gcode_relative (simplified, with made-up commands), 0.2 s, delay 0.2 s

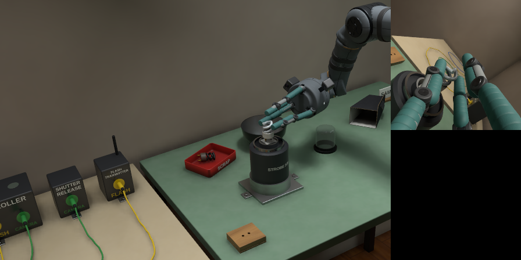R 535 291 998, -31 95 2, -2 -3 100, 29. Camera -377 886 1538, 82 -35 -45, -44 -89 -10

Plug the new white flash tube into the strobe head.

G91 G1 X-0.1 Y0.1 Z-1.5 A0.0 B0.0 C0.0 S21.0
